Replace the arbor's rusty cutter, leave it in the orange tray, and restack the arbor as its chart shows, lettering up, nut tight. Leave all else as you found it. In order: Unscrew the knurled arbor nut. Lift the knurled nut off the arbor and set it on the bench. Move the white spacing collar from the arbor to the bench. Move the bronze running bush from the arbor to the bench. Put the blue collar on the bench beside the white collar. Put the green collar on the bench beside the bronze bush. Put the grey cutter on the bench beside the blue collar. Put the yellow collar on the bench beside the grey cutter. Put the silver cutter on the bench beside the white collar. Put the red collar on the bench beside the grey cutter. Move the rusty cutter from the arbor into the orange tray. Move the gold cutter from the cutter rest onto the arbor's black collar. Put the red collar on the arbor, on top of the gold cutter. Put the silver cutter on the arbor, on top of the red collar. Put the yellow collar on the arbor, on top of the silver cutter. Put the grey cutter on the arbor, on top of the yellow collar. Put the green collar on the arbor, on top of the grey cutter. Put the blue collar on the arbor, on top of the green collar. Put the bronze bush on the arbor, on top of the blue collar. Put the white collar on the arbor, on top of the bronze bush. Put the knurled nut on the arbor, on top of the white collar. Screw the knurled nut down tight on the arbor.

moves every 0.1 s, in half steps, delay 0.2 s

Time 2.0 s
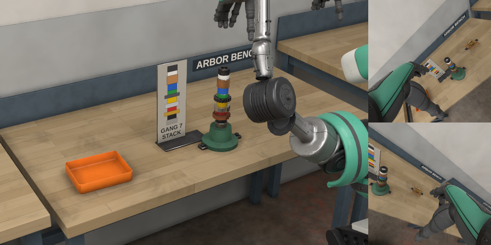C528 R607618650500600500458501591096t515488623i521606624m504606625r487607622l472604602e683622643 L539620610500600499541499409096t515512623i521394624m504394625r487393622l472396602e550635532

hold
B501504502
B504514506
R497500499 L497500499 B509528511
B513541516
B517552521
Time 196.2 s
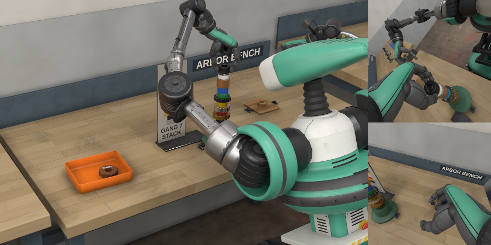C528 R585683692459587473445500584033t515514624i515579625m507543574r490540566l478539560e691673652 L535669662501600500400501504031t517477624i524431625m506431625r490457556l478458551e502658595

L501496502501464502500t499501499i500497500m500497500
L501498502500430500500t500501499i500497500m500497500
L500498500500400500500t500505500i500494500m500494500r500501501l500501501e430500427
L499498498500382500500t500506500i500494500m500494500r500500503
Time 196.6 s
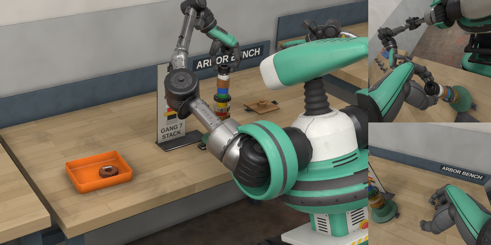C528 R585683692459587473445500584033t515514624i515579625m507543574r490540566l478539560e691674652 L535669663500600500400500495036t515480624i524429625m506429625r490457556l478458551e498659591

L499496498502378499500r500501504l500501504e451470416
L500498500502380499500t500502500i499497500r500503504l500501503
L500498500502380499500r500502506l501501506e491448439
L502500499502380499500
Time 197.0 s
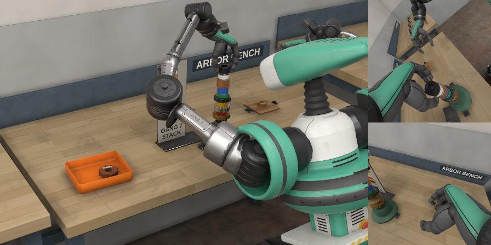C528 R585683692459587473445500584033t515514624i515579625m507543574r490540566l478539560e692673652 L535669663499600499434499425048t515485624i524423625m506422625r490458559l478459553e488654575

L500498500502380499500r500500504l501501504e532430477
L500498500502380499500
L500498500502380499500r500500502
L500498500500380500500l500500501e569456548
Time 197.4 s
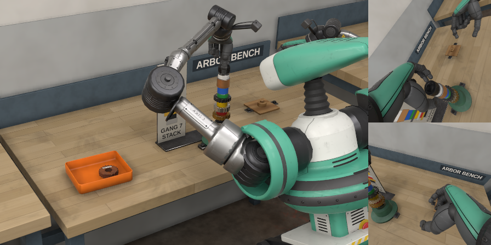C528 R585683692459587473445500584033t515514624i515579625m507543574r490540566l478539560e691674652 L535669663500600499510499401048t515485624i523422625m506422625r490460565l479461558e493641570

L500498500500378500500t500497500i500502500m500502500
L500500500500378500500t500495500i500504500m500504500
L500500500498378501500i500504500e597480564
L502500499498380501500t500496500i500504500m500504500e603488564
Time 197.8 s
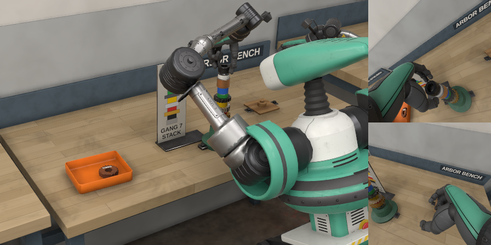C528 R585683692459587473445500584033t515514624i515579625m507543574r490540566l478539560e691674652 L535669663501600500580499441047t515484624i523423625m506423625r490460566l479461559e507634580

L502500499498388501500t500496500i500504500m500504500e614480547
L502498499498426501500t500501500i500504500m500504500e585482524
L501494497500468500500i500504500m500504500
Li500504500m500504500
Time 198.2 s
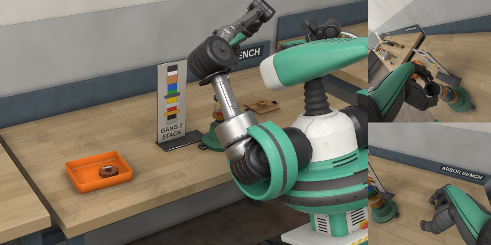C528 R585683692459587473445500584033t515514624i515579625m507543574r490540566l478539560e691673652 L535670663500600500599500515037t515480624i523428625m506428625r490460566l479461559e527630589

Lt501500500i500499500m500499500
Lt501491499i500502499m500502499r500500499l500500499
L502498499501506502500t501483497i499505499m500505498r500500497l501500497
L502498499501520502500t502478495i499510498m500510497
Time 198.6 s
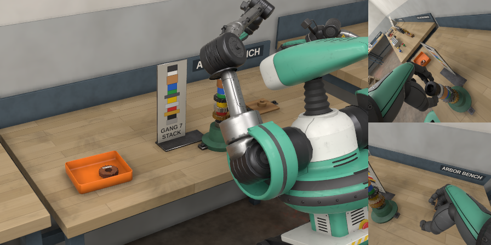C528 R585683692459587473445500584033t515514624i515579625m507543574r490540566l478539560e691674652 L534669663501600500598499522037t515481624i523430625m506430625r490460566l479461559e528630590

L500498500500542500500r500500497
L500500500500576500500i499511498m500511497r500500497l501500497
L500500500500602500500
L500500500500616500500t501480495m500510497r500500497e397518442
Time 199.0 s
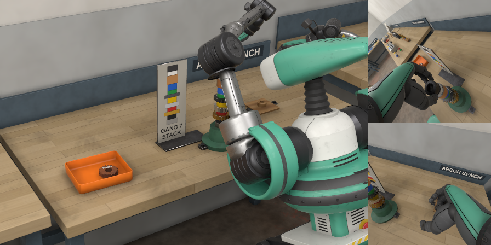C528 R585683692458587473445500584033t515514624i515579625m507543574r490540566l478539560e692674652 L535669663500600500600500502031t516477624i523431625m506431625r490460563l479461557e522628585

L500500500498620501500t500480495r500500497l500500498e387548455
L500500500498620501500
L502500499500620500500r500499497l500499498
L501500497500620500500e426562465
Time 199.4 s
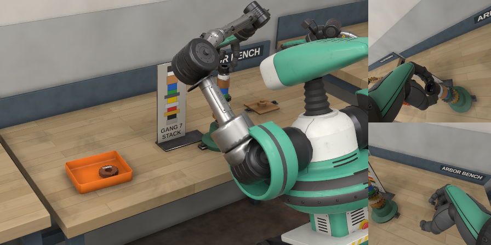C528 R585683692459587473445500584033t515514624i515579625m507543574r490540566l478539560e692674652 L535669663500600500571500429031t516477624i523432625m506432625r491460560l479461554e501635575

L501500497500620500500
L502500499500618500500r499499499l500499499
L500502500500620500500e473564518
L500502500498620501500
